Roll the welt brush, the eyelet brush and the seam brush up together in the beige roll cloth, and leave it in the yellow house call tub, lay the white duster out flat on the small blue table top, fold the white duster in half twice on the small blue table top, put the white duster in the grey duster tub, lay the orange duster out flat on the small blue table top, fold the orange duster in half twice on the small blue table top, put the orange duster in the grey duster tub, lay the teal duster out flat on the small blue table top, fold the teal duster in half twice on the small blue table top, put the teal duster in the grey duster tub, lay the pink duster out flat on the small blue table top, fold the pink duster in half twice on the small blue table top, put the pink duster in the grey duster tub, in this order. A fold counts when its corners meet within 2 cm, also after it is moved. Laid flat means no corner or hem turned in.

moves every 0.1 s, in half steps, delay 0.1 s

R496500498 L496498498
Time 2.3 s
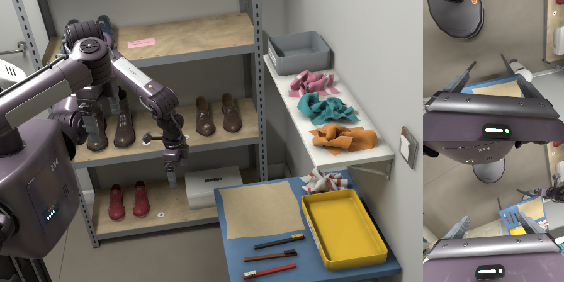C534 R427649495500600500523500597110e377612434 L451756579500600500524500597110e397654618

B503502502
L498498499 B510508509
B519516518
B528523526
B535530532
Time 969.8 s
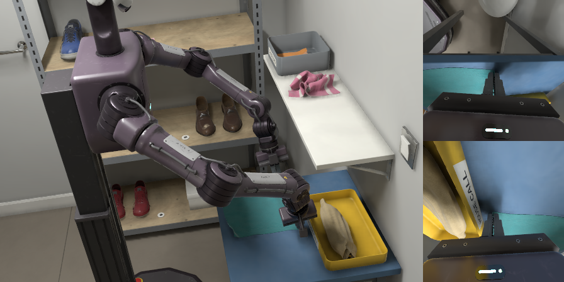C534 R548796551512591539402518488002e487691487 L538796609520591465598483512002e469695669

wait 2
R498500500500500500510 L498500500500500500510
R500500500500500500507 L498500500500500500508
L500500502500500498500
R500500500500500498505 L502500502500500498512
R500500500 L502500502500500498500
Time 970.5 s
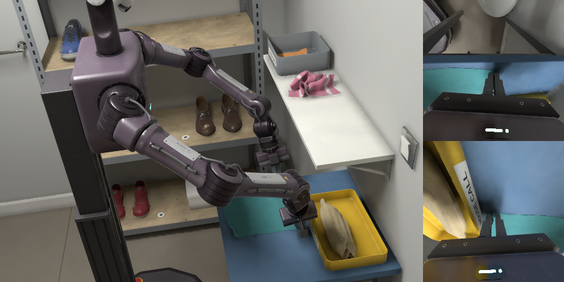C534 R549796551512591539402518488007e487691488 L539796609521591465598482512010e469695668

R500500500500500498507 L502500500500502498507
R500498500 L502498502500500498500
R498496500500500498500 L502498502500500496506
R500494498500500496500 L504498502500500496500
R500494498 L504496504500500496500
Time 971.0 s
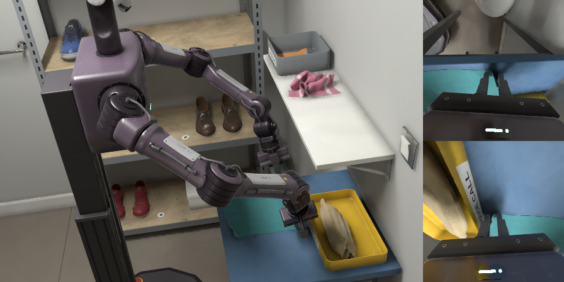C534 R549796551514591539403520488014e487691487 L540796610523591465597480511020e469695668

R500492498500500496500 L504494504500500496500
R500490498500500496503 L502492504500500496504
R496488498500500496500 L500488502500500496500
R494484499500498496505 L498486500502498496500
R492480499498498496500 L498482500503498494500
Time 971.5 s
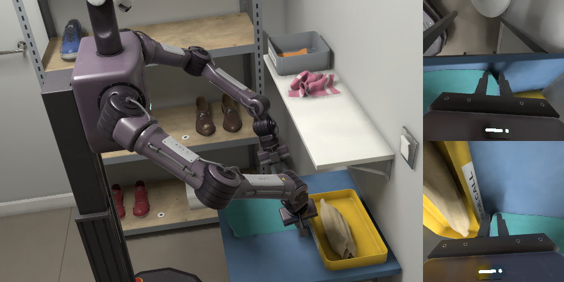C534 R549793550517590540403523488019e486690484 L541794610526590466597477512024e468694670

R490478499496498496500 L496478500503498494504
R488478497496498498500 L494476501502496496500
R484480496496498498504 L492478501502494498500
R478482497496496498500 L488478501502488500500
R468484494496496500500 L483478494502484504500
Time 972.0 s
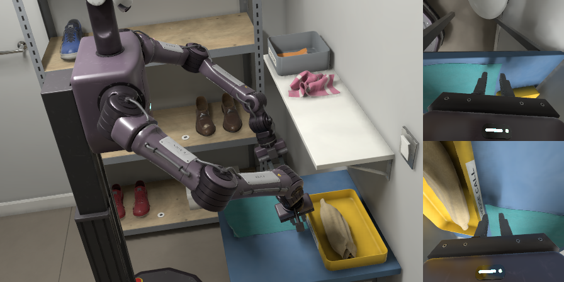C534 R546788550519591537405526485023e484687479 L540788610530590470595474517028e466693675

R457484493496494502500 L475478489501476506500e502496502
R449486490496494502500 L471480487501468508503
R443486489496492502500 L469480486499466510500
R439488489496492502504 L468482484499466510504
R435490490496492502500 L469486486499468510500
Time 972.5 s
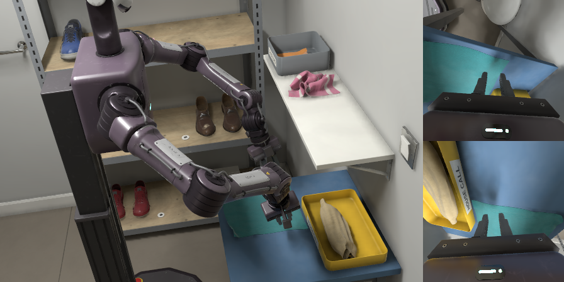C534 R532784547515593534405524478023e479684471 L532783607530593479588481543028e464693676

R433494490496492502505e483486476 L473488487499472508500
R435496488496490502500 L483492492500482504500
R439498489496490502500 L492496497500492502500
R439504489496492502500
R437504489496492502500
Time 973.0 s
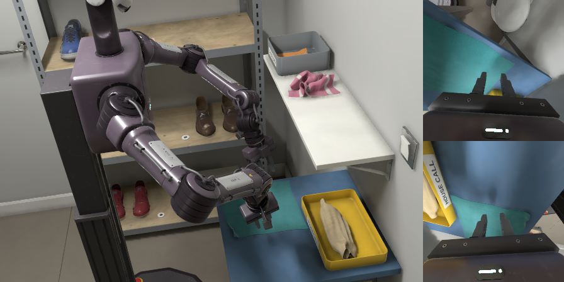C534 R515784543512594532407522469028e473682464 L529782605529594483581485556032e464695675

R435506486496490502500
R437508487496490502503
R443506489498492502500
R453506490498494502500
R464506494498494502500
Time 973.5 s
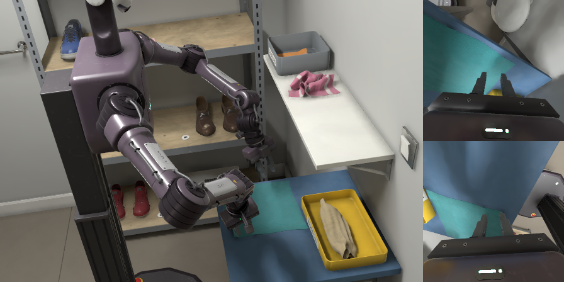C534 R499786540508595530410519461031e468681460 L529782605529594483582485556032e464695675

R476502495
R488500499
hold
hold
hold
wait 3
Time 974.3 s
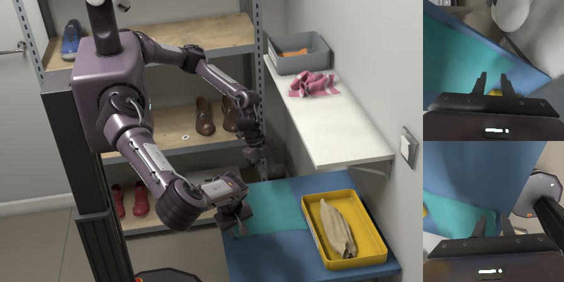C534 R496786539507595529410519460031e467681459 L529782605529594483582485556032e464695675

L496496502
hold
hold
hold
R498502504493498505500
R499504510487498509497
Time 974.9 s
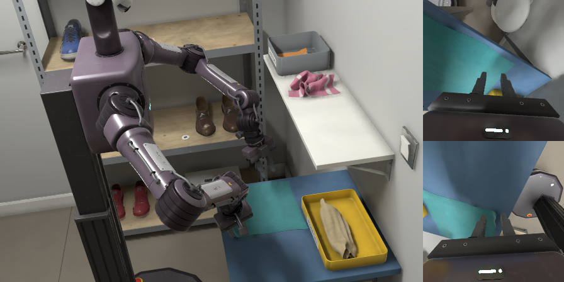C534 R496787539505596527410516459031e468682460 L528781605529594483582485556032e464694675

R502506514480498514500e557512549
R502508516476496517500
R502506518474496519500
R500506518472498519500
R500508518472496519500
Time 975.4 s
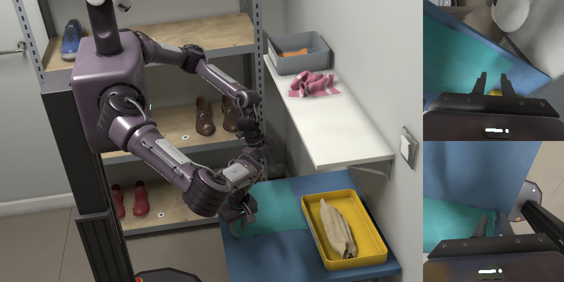C534 R497789544489599506411493456028e484686477 L529781605529594483582485556032e464694675

R502508516474496519496
R500508514478498519500e544506588
R499508510482498516500e537494579
R500508504487498511500e525494559
R498510502493500509500e513496540
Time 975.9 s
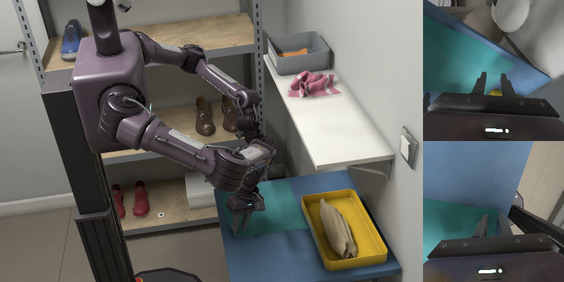C534 R498792547474595486415470457024e494687498 L528781605529594483582485556032e464695675

R496512500497500508500e509500529
R498512500497500506500e507498527
R498512498498500504500e507500525
R500510500498500504500e505498523
R498508500e506498521
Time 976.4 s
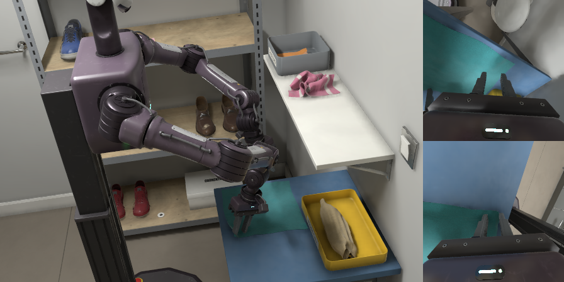C534 R498795547468593483417464458024e496687505 L528781605529594483582485556032e464695675

R498504500500500502500e504496515
hold
hold
hold
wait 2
R496502500
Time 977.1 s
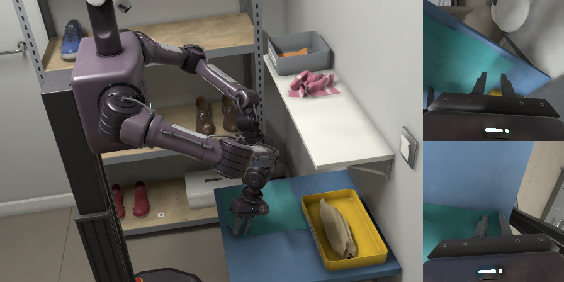C534 R498796547467593483417463458024e496686506 L528781605529594483582485556032e464695675

R496504498502500498503
R496506498505500491500
R496506498508500483504
R500504500510500481500
R506504503510500481500
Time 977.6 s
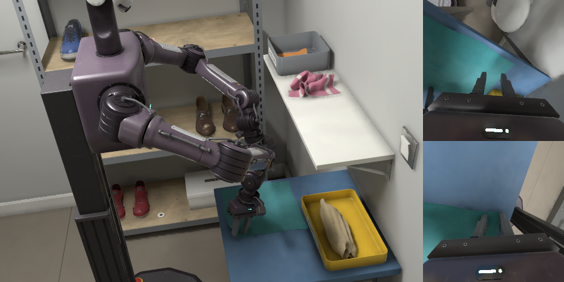C534 R497797547477597488414474456028e495685499 L528781605529594483582485556032e464695675

R508504503508500481500
R508504503508500483500
R505504505508500485500
R507502505508500487500
R507502505508500487500
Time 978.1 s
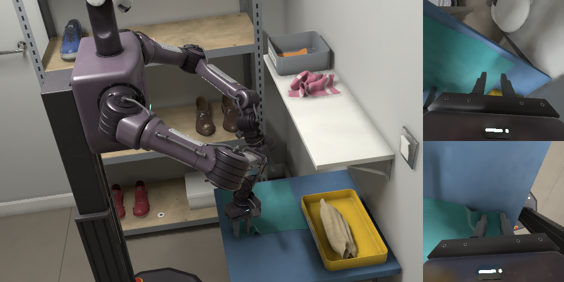C534 R500798548492600496411491455028e493685492 L528781605529594483582485556032e464695675

R505502505507500489500
R504502502505500491500
R504502502503500492500
R502502502503500494500
hold
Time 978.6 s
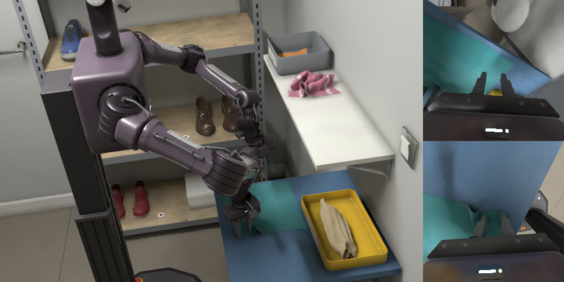C534 R502798549500600500411500455028e492685489 L528781605529594483582485556032e464695675

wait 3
R498502498
R493504495
R489502493
R483502492500502500503
R481504492
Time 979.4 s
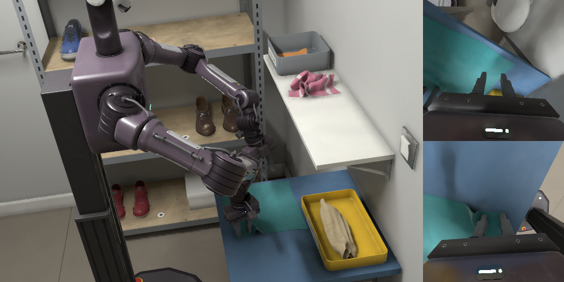C534 R501798548501600500411501455028e491685488 L528781605529594483582485556032e464695675

R481504492
R483504490500500500503
R485504492500500500503
R487504492500500502497
hold
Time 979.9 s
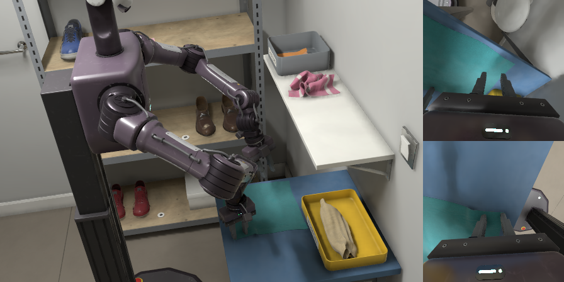C534 R497798547501600501410501456031e490685486 L528781605529594483582485556032e464695675

hold
R494504497498498500496
R494504497498498500509
R496504498500500500500
hold
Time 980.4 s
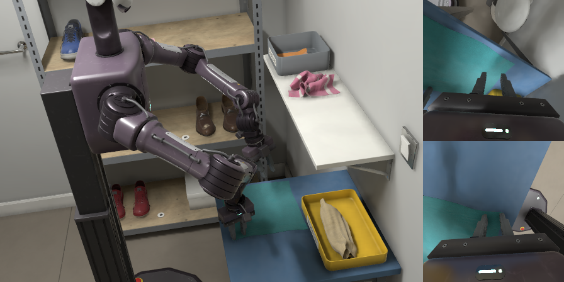C534 R497798547501600500411501455027e490685486 L528781605529594483582485556032e464695675

hold
hold
hold
hold
R494498497
R494492497
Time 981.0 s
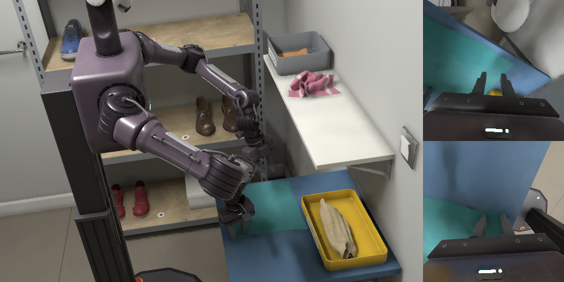C534 R497798547500600500411501455030e490685486 L528781605529594483582485556032e464695675

R496486498
R496482500500498500495
R496480504502494500497
R497480508508488501493
R499482512512480501500
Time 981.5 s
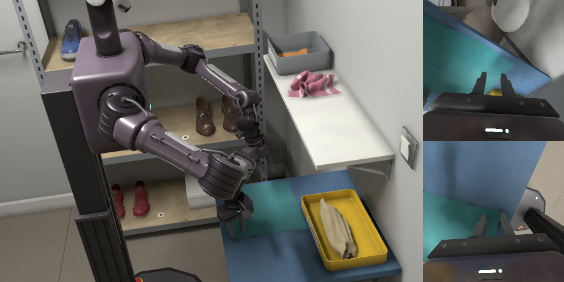C534 R496794547500600503413501451026e489682483 L528781605529594483582485556032e464695675

R500484514516476500494
R499488512514480500500
R497490510510486499500
R497494508506492501500
hold
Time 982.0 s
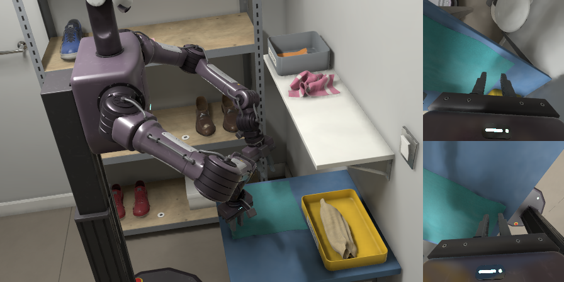C534 R496791550498599514422507438020e487680479 L528781605529594483582485556032e464695675

hold
hold
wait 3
R498504502498504500497
R498508504494510499496
R497512506490516501500
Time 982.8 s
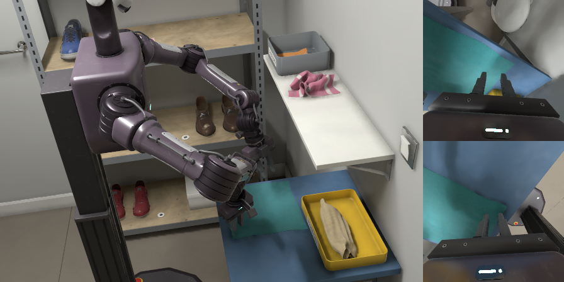C534 R496792550499599513420506440020e488681480 L528781605529594483582485556032e464695675

R497518508488522501500
R497520508488524501500
R497518508488524501496
R495514505490520501500
R498508504492512501500e511506529
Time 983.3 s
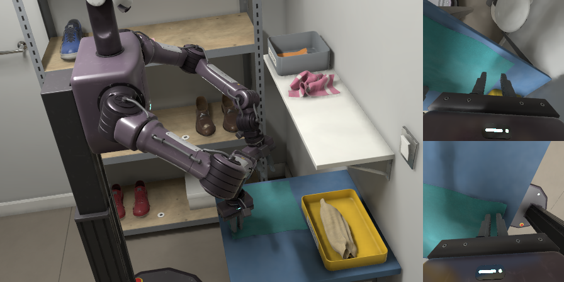C534 R496797552499600502410500457012e491686489 L528781605529594483582485556032e464695675

R498504502496506502500
L498500500
hold
hold
hold
hold
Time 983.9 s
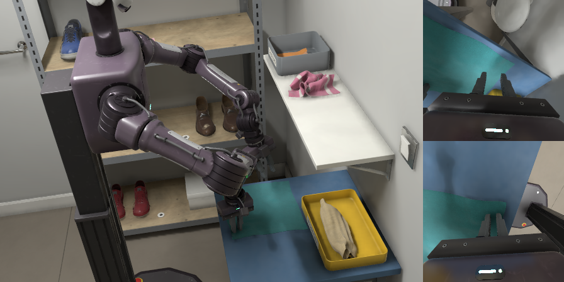C534 R496798553498600499408498461012e492686491 L528781605529594483582485556032e464695675

R500500500
R500506500
R498508502
R498506500
R496506500500500498504
R494504499
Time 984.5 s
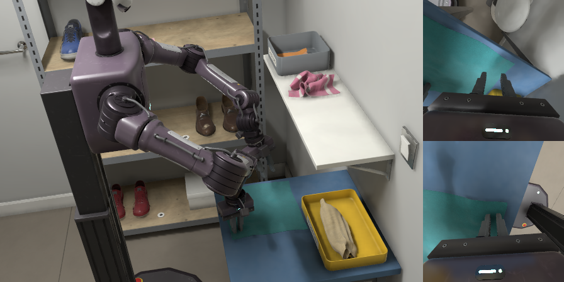C534 R496798553499600499408498461012e491687491 L528781605529594483582485556032e464695675

R494504497500500500508
R492504497500500500500
R490504497500500498504
R491504495
R491504495
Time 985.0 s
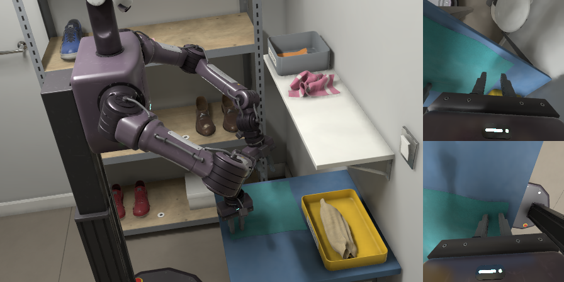C534 R496798553500600500408500461023e491687491 L528781605529594483582485556032e464695675

hold
hold
R494502497
hold
hold
R494496499500498500503 L500498496500498500500
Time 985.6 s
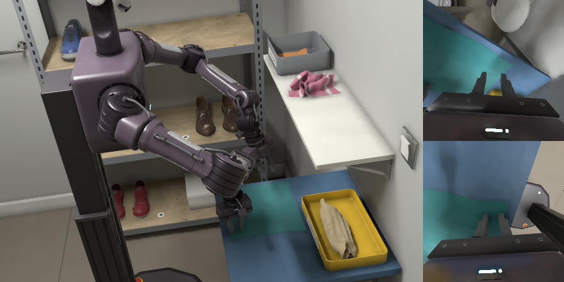C534 R495798552500600500408500461023e491687490 L528781605529594483582485556032e464695675

R494490499500494500500 L503500494500494502500
R496484500500492500500 L505500491498488502500
R496480500500488500504 L507500489498486502500
R495480505500484498500 L508502487500484502500
R495482507500480498500 L510502485500480504500
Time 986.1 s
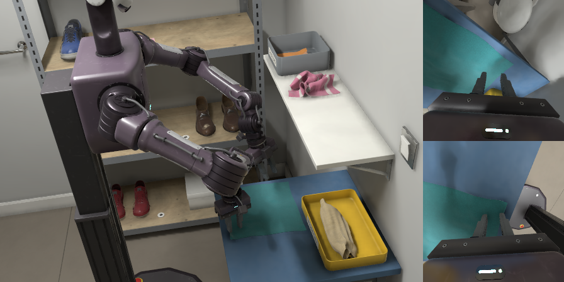C534 R494794553501600500412500453027e492685490 L531782602529594485575487564032e466696671

R492484513500474500500 L512504483498476504500
R494484517500468498500 L512504481498472502503
R493484521500466498500 L513504479498472502500
R491486521498466498504 L513504477496472502500e516508464
R491488521498464498500 L513504479498470502500
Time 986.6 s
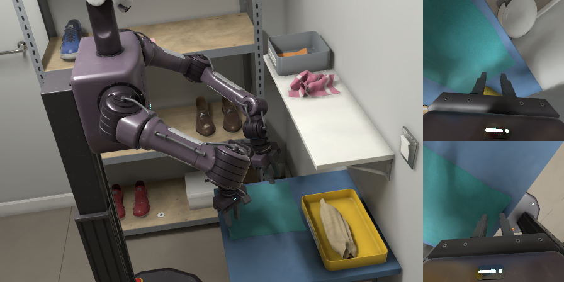C534 R493790557502600500430501429027e494682494 L535784597530595490557491582035e469699663

R491490523500464498505 L513504479498470502500
R491494523500464498500 L513506477498472502500
R491496521500464498507e513490530 L513506477498472502500
R491498521498464498500 L515506478496472502500
R489500521498464498500 L515510478496472502503
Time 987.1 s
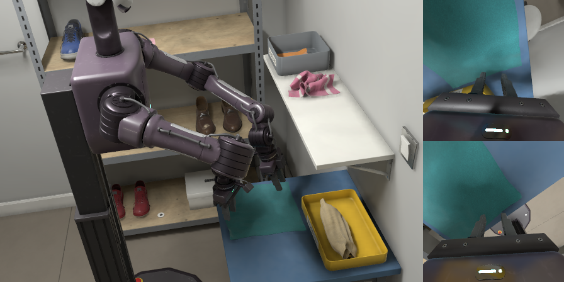C534 R491789563504600500459502409034e497680501 L539786591530595496532494595035e472703652

R489502523498466498500 L513510477496470502500
R491504523498466496500 L513510475498470502500
R491506521498464496500 L515510476498472502500
R491506521498464498504 L515510476496472502500
R489506521498466498500 L511512477496472502500
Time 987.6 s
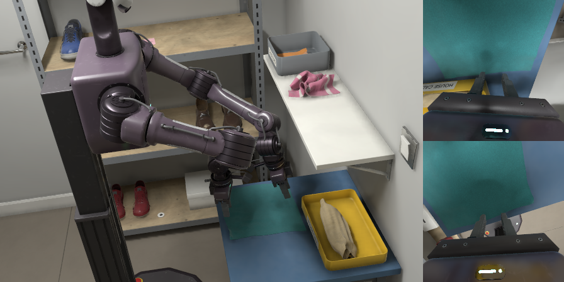C534 R489791570506600500492501400034e499680509 L544789584528596501504498600038e474705639

R489506521498468498506 L511510479498474500500
R492504515498476498500 L508508485498482500500
R495502509500484500500 L503504490498488500503
R497502506500492500500
R498500502 L498498498
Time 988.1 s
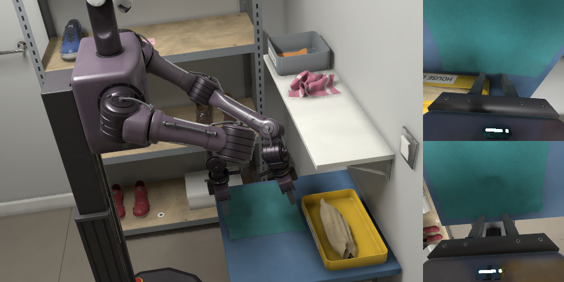C534 R487792573507600501512500401040e500680514 L546791580527596503488500599038e474705632

L498498500500500500500
hold
hold
hold
R498502502 L498502500
R498506502500500502500 L498506500
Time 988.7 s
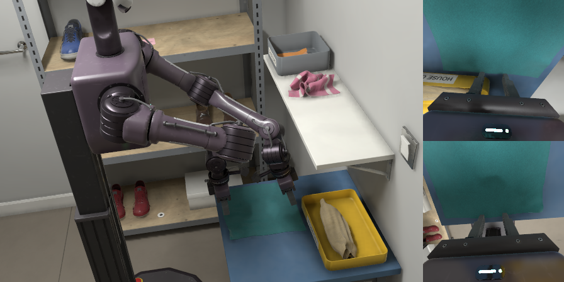C534 R487792573507600501512500401040e499680514 L546792580527596504488500599041e474705631

R500512504500500504500 L498510500
R502516504500500504500 L498514500498500502497
R500516504500500504500 L498516500
R500516502500500504497 L500516500
R500512502500500504500 L500512500e507490479
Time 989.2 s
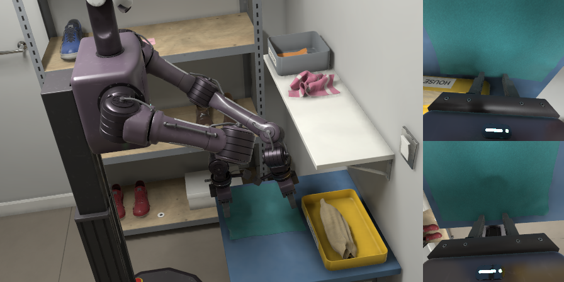C534 R488796574503600500512500401040e499683515 L547796580526596503488500599041e474705629

R500508502 L498506500500500502500e506490481
L498500500e504494486
Le501498492
R500498502
hold
